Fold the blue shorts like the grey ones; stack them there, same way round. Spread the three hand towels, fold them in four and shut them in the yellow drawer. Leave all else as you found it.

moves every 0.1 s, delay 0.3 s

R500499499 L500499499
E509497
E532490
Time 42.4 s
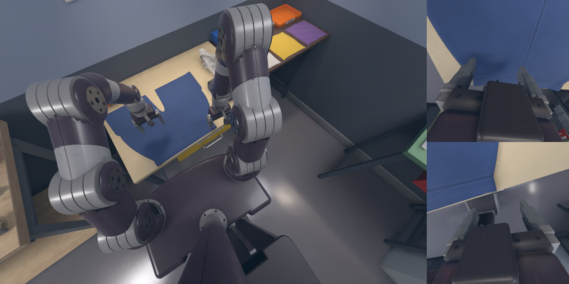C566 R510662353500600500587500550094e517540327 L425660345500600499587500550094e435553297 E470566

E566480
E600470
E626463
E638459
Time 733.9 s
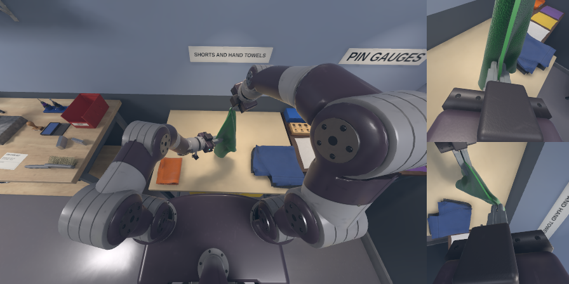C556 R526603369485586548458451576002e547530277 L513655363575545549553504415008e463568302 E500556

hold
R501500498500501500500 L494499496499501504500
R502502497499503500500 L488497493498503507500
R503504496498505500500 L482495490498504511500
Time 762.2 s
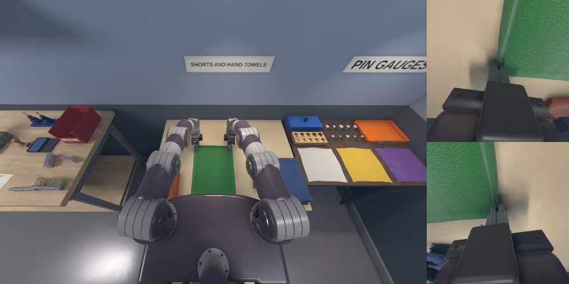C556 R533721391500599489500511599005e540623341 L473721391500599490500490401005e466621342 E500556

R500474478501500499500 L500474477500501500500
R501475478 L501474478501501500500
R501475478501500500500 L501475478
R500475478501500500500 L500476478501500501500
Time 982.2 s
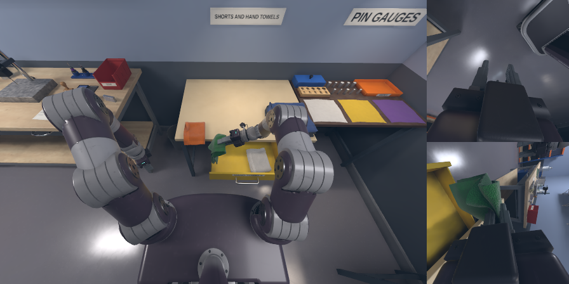C556 R510662360412547500453412501013e557576324 L416675333500600500557500418041e429553311 E500556

R495499498
R489499496501500501500
R483500494
R481501493501500502500
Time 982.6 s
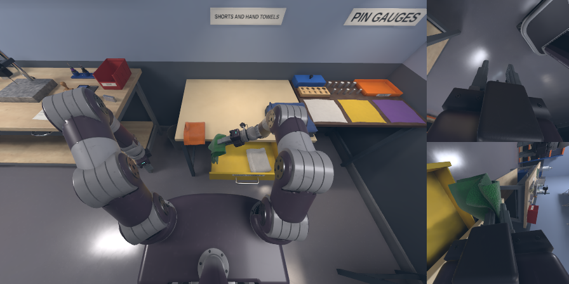C556 R510662360412547500453412501013e557576324 L416675333500600500557500418041e429553311 E500556

R481501494
R482502495501500502500
R484505496
R485509497501499502500
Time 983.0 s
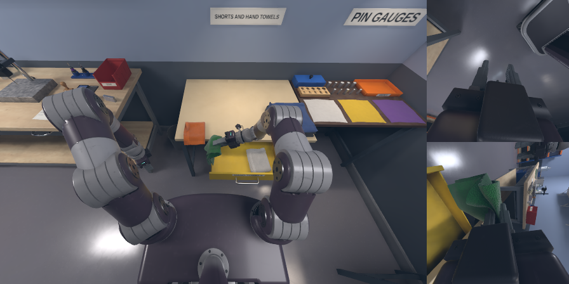C556 R503662358411545501455411501013e554576324 L416675333500600500557500418041e429553311 E500556

R487513498501499502500
R491517498
R497519498501500501500
R503519499
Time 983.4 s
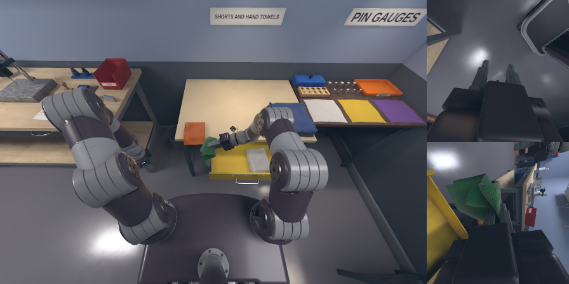C556 R496665357410543500457410500013e549578325 L416675333500600500557500418041e429553311 E500556

R507518500
R510515500
R514512500501500499500
R518509500
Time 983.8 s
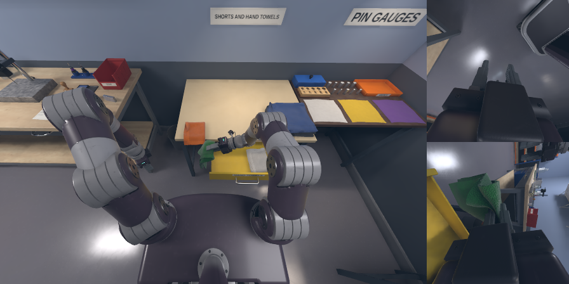C556 R495673357409542501458409500013e548585327 L416675333500600500557500418041e429553311 E500556

R520508500
R521507501501500499500
R521508502
R520509502501500499500
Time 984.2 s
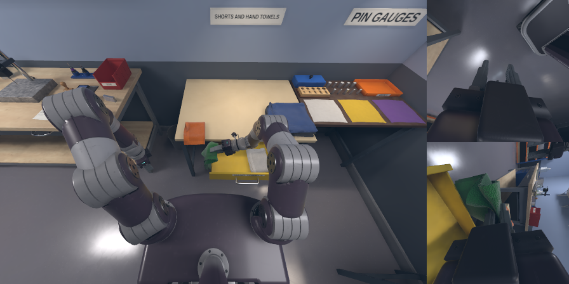C556 R501679357410543501457410500013e552590329 L416675333500600500557500418041e429553311 E500556

R519509502500500498500
R518509501
R517510501501499498500
R517511501
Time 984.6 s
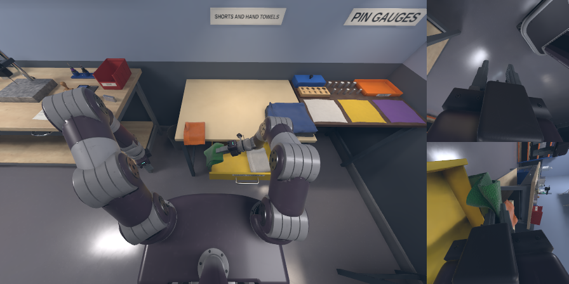C556 R509683358410544501456410500013e557593330 L416675333500600500557500418041e429553311 E500556

R518511502501500498500
R518511502501500497500
R517512501501500496500
R517512500500500496500
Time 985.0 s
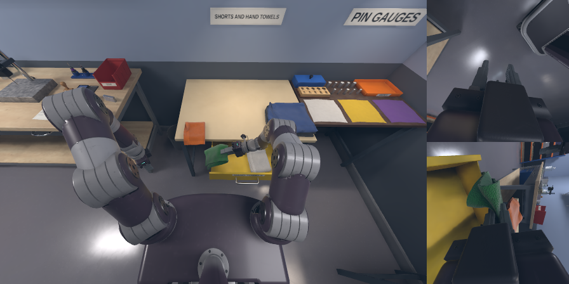C556 R516687359411546501454411500013e562597331 L416675333500600500557500418041e429553311 E500556

R517512500500500496500
R518512500501500496500
R517513500501500496500
R516514500501500496500
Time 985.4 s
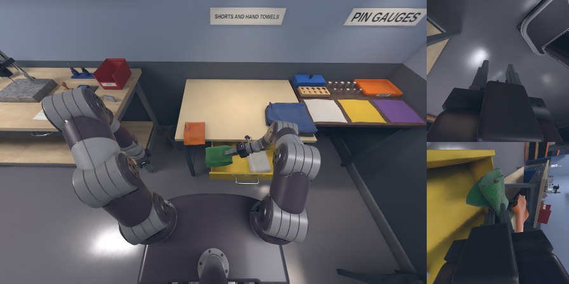C556 R524692360413550501450413500013e566601331 L416675333500600500557500418041e429553311 E500556

R515514500500500496500
R515515500500499496500
R515515500501500496500
R514515499501500496500
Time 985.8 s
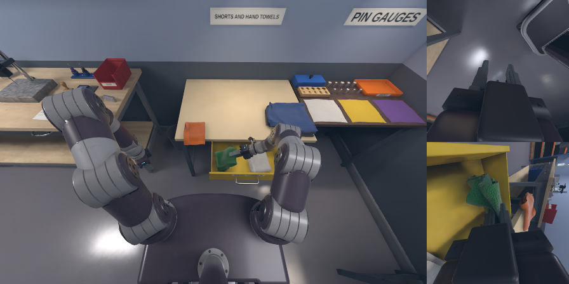C556 R530698360416554501446416500013e570604331 L416675333500600500557500418041e429553311 E500556

R514515499500500495500
R514516500500500495500
R514516500501500495500
R514515499501500495500
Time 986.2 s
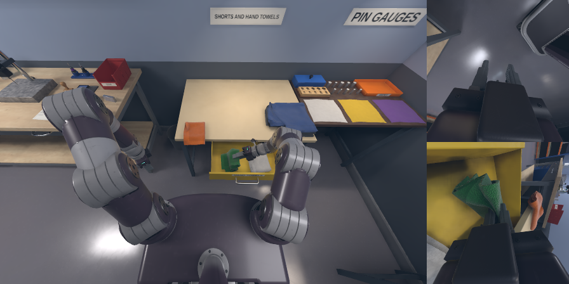C556 R536705360418557501443418500013e573609330 L416675333500600500557500418041e429553310 E500556

R512513499500500495500
R509509499500500496500
R505505499
hold
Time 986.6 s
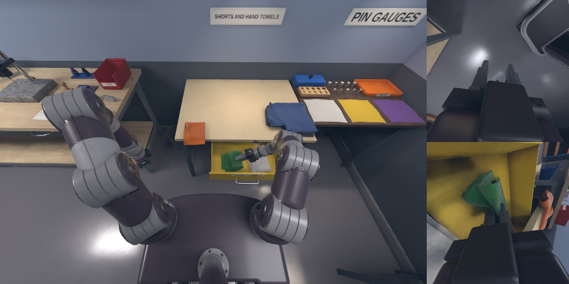C556 R542711360422562501438422500013e576614330 L416675333500600500557500418041e429553310 E500556

hold
R500499499500500498500
hold
hold
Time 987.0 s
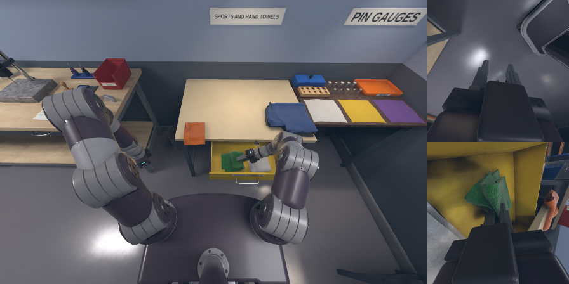C556 R544714360423564501436423500013e577616330 L416675333500600500557500418041e429553311 E500556

R500499500
hold
hold
R499499500
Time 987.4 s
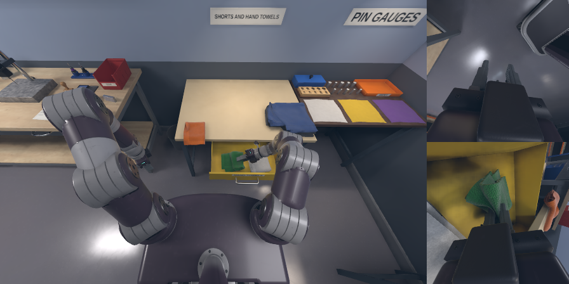C556 R544714360424564501436424500013e576615330 L416675333500600500557500418041e429553311 E500556

hold
hold
hold
R500492499500500501500
R499484499499500502500
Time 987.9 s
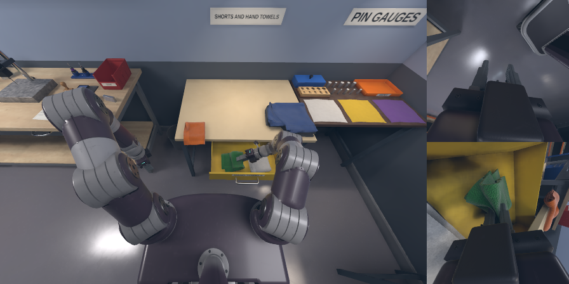C556 R544713360424564501436424500013e576615330 L416675333500600500557500418041e429553311 E500556

R497476499499500504500
R494471498499500505500
R493469498500500506500
R491469498500499506500
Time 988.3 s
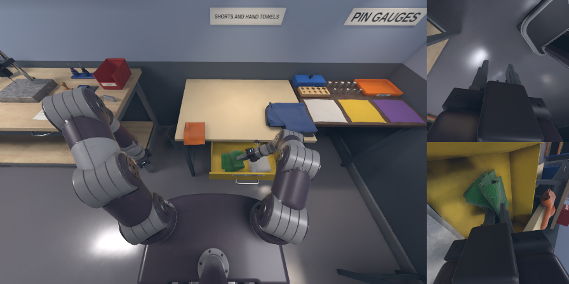C556 R543709360422563501437422501013e576613330 L416675333500600500557500418041e429553310 E500556

R490469499500499505500
R488469499500500504500
R486470498500500504500
R484471498500499505500
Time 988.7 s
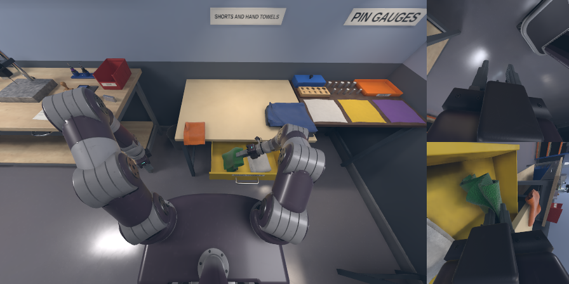C556 R540697360418557501443418501013e576604330 L416675333500600500557500418041e429553311 E500556

R483472498500499505500
R483473498500500505500
R483473498500500504500
R481472498500500504500
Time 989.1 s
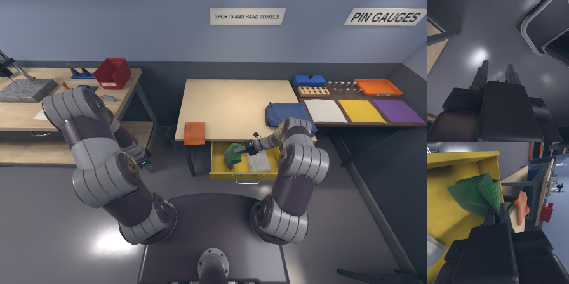C556 R534685360415553501447415500013e573594329 L416675333500600500557500418041e429553311 E500556

R479472497500500504500
R478472496500499504500
R477475497500499504500
R476479497
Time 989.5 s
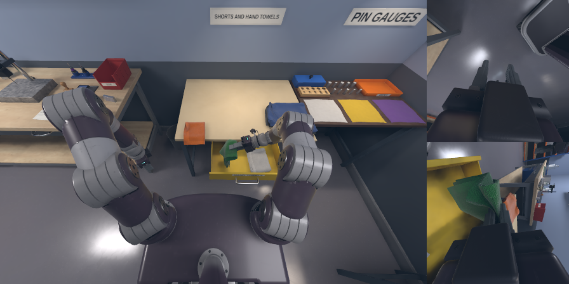C556 R526674360413549501451413501013e569586327 L416675333500600500557500418041e429553311 E500556

R475485497500500503500
R475491497500500504500
R473495496500500504500
R472498497500500503500e484505498 Le500501500
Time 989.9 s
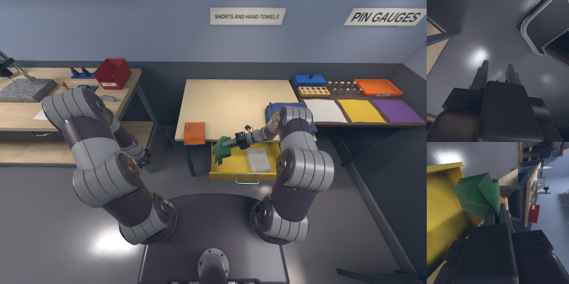C556 R516664359412547501453412501013e562578325 L416675333500600500557500418041e429553311 E500556

R471500497500500503500
R470501497
R475501497501500503500
R481502497
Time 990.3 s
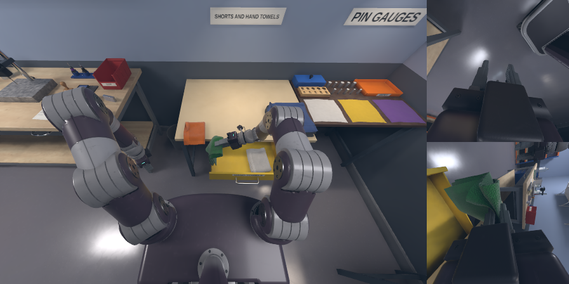C556 R505663358410544500456410501013e556577325 L416675333500600500557500418041e429553311 E500556

R490501498
hold
hold
hold
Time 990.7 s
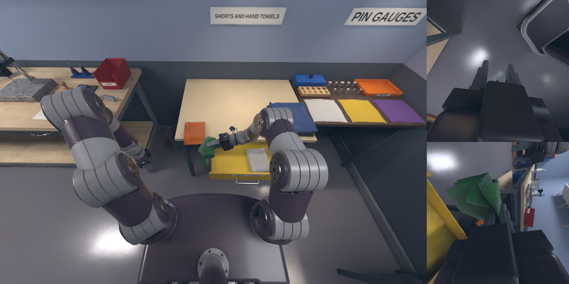C556 R495664357409542500458409500013e549578325 L416675333500600500557500418041e429552310 E500556

R500499499500500502500
hold
hold
hold
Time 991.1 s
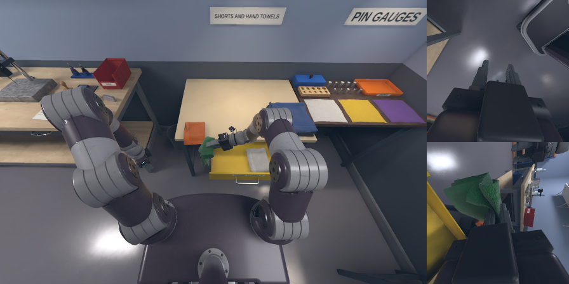C556 R495664357409542501458409500013e549579325 L416675333500600500557500418041e429553310 E500556

hold
hold
hold
hold
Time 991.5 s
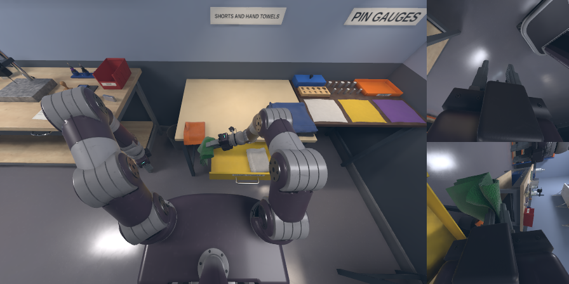C556 R495664357409541500459409500013e549579325 L416675333500600500557500418041e429553310 E500556

hold
hold
R498502499500500502500
R494506499
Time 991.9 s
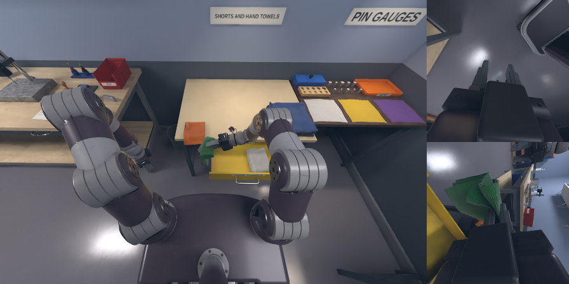C556 R495664357409541500459409500013e549579325 L416675333500600500557500418041e429553310 E500556

R493511499
R494514499
R497517499
R500519499
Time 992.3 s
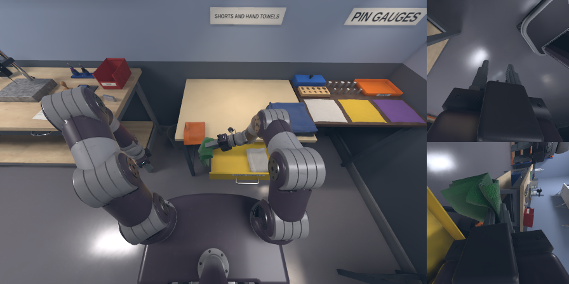C556 R493666357408540500460408501013e548581326 L416675333500600500557500418041e429553310 E500556

R502519499
R504517499
R508514500
R512513500
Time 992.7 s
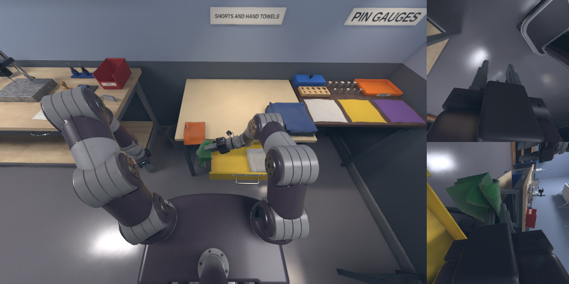C556 R492674357408540500460408501013e547587328 L416675333500600500557500418041e429552310 E500556

R516512500500501500500
R518510501500501499500
R519510500500500499500
R518510500500500499500
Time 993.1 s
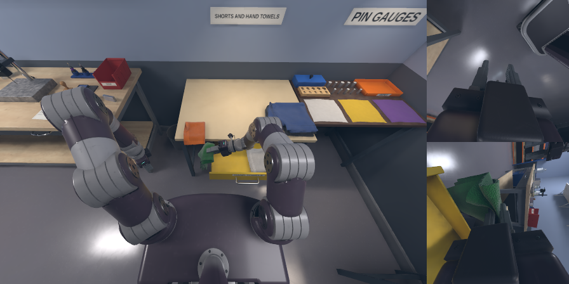C556 R495680357408540501460408501013e549593330 L416675333500600500557500418041e429552310 E500556

R517510500500500498500
R517510501
R516511501500500499500
R515512501500500498500
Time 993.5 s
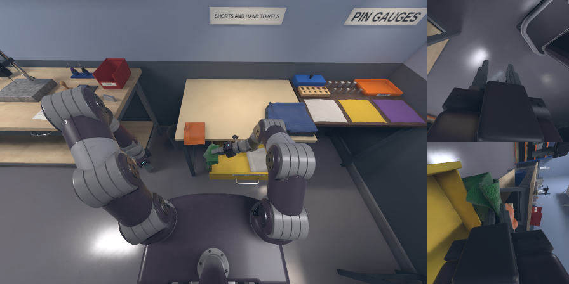C556 R503685358409542501458409501013e553597330 L416675333500600500557500418041e429552310 E500556

R514513501
R514514501500500498500
R513515501501500497500
R512515501501500497500
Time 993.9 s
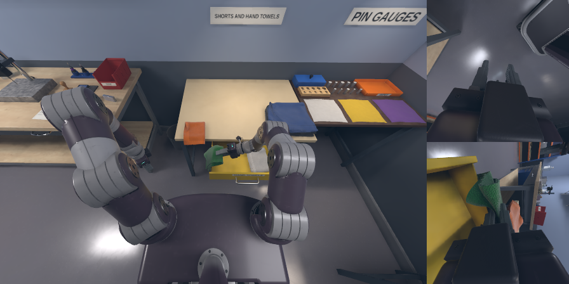C556 R509690359410545501456410501013e558600331 L416675333500600500557500418041e429552310 E500556

R510512501
R507509500500500498500
R504505500
hold
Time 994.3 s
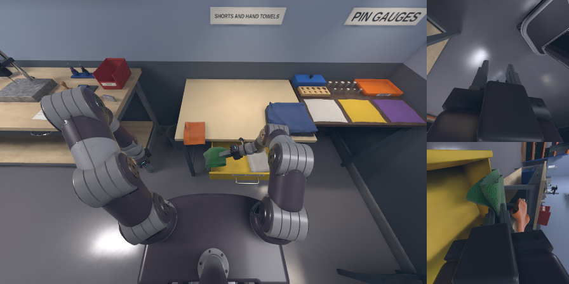C556 R514696359412547501453412500013e561605332 L416675333500600500557500418041e429552310 E500556

hold
R500499499500500499500
hold
hold
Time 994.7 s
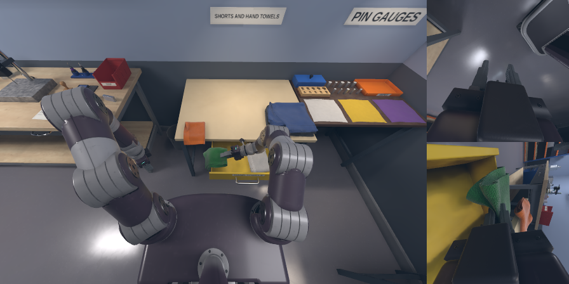C556 R515698360412548501452412501013e562607332 L416675333500600500557500418041e429552310 E500556

hold
hold
R501499499
R501499498
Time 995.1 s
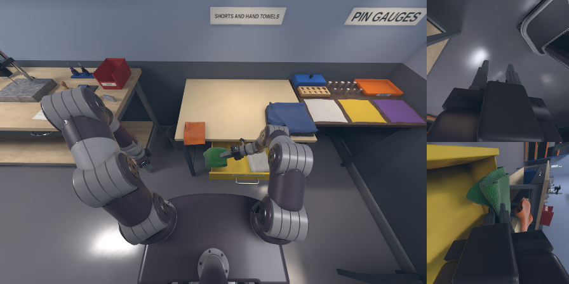C556 R515698359413549501451413501013e562607332 L416675333500600500557500418041e429552310 E500556

hold
hold
hold
hold
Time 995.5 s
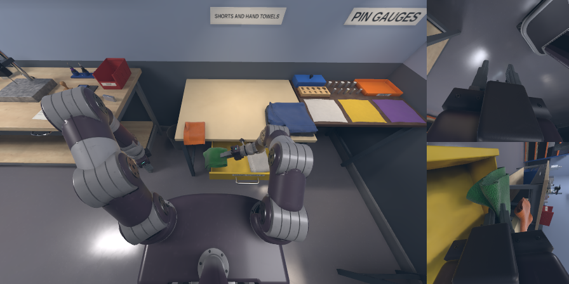C556 R515698359413549501451413501013e562607332 L416675333500600500557500418041e429552310 E500556

hold
R502503500500500499500
R503507501500500498500
R505511501500500497500
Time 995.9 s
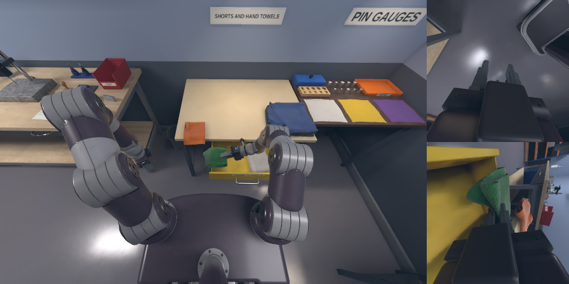C556 R515698359413549501451413501013e562607332 L416675333500600500557500418041e429552310 E500556

R507513501501501496500
R509515501501501496500
R509514501500500496500
R509514501500500496500
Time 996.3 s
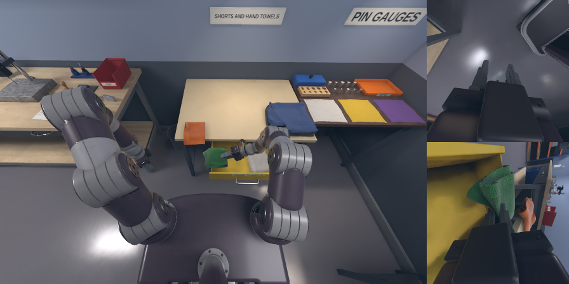C556 R517702360414551500449414501013e562609332 L416675333500600500557500418041e429552310 E500556

R508514501501500496500
R509515501500500495500
R509515501500500495500
R510514501
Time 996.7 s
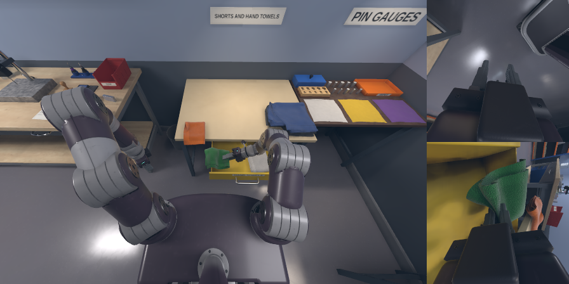C556 R520708360416554501446416501013e563613332 L416675333500600500557500418041e429552310 E500556

R511513500500500496500
R512510500500500496500
R513507501501500496500
R515506500500500496500
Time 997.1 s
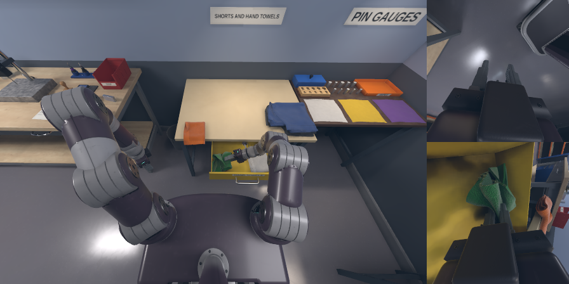C556 R524715361419558501442419501013e565618332 L416675333500600500557500418041e429552310 E500556

R517506500500500495500
R517505500500500495500
R517504500500500495500
R517502500500500496500
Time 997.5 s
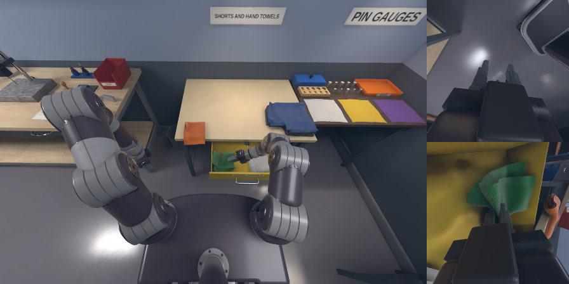C556 R530718361422562501438422501013e567620332 L416675333500600500557500418041e429552310 E500556

R517502500500500497500
R517501500500500497500
R517501500500500497500
R516501500501500497500
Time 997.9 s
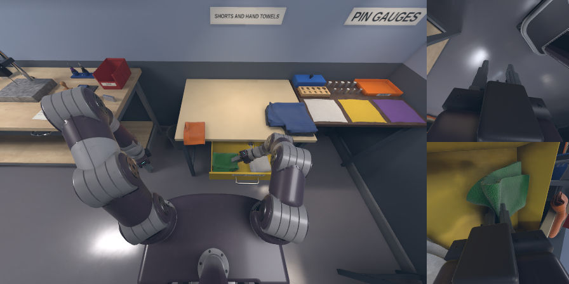C556 R537720362425566501434425501013e571620331 L416675333500600500557500418041e429552310 E500556

R516501499500500497500
R514500499
R511500499500500498500
hold
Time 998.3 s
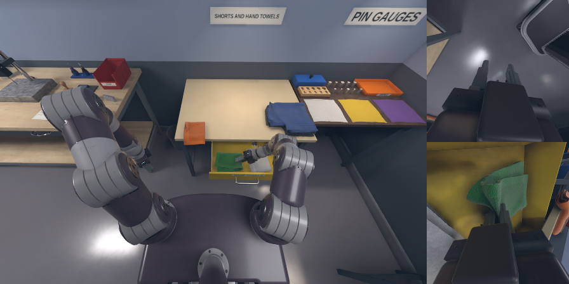C556 R544721362427568501432427500013e574620331 L416675333500600500557500418041e429552310 E500556

R502499500500500498500
R500499500
hold
hold
